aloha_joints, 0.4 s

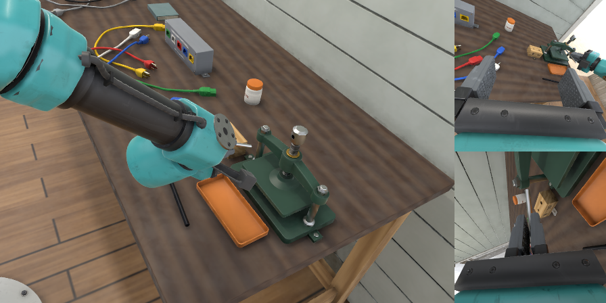R joints 18 32 96 96 23 126, 707 -344 158, 83 32 -47, -37 -31 -87, 7. L joints -36 21 143 23 -58 172, 494 42 265, 92 -34 -18, -27 -91 31, 94. Camera 389 -752 614, 46 58 -67, 84 -54 11
[-0.623, 0.373, 2.492, 0.397, -1.021, 3.009, 1.00, 0.310, 0.564, 1.681, 1.674, 0.395, 2.205, 0.07]

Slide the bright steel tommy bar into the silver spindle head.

[-0.623, 0.373, 2.492, 0.399, -1.020, 3.008, 1.00, 0.435, 0.594, 1.634, 1.663, 0.771, 2.224, 0.00]
